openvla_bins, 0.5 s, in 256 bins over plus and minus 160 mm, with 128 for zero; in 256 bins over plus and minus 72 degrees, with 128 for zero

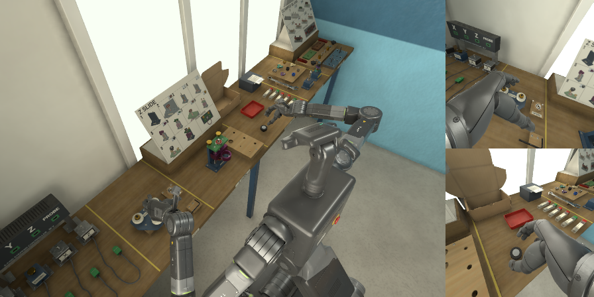R 251 -164 1537, -57 57 59, -2 -73 68, 58, tips 15 10 124, 24 83 125, 6 83 125, -10 40 66, -21 39 60. L -229 193 1082, 5 -14 99, 100 3 -5, 96, tips 15 12 123, 21 -106 124, 4 -106 125, -13 -107 122, -28 -104 102. Base. Camera 1145, -2 -67 -74

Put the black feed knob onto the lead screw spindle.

130 140 154 129 124 129 155 128 128 128 128 128 128 128 128 128 128 128 128 128 128 128 128 128 128 128 128 128 255 128 128 128 128 128 128 128 128 128 128 128 128 128 128 128 128 128 128
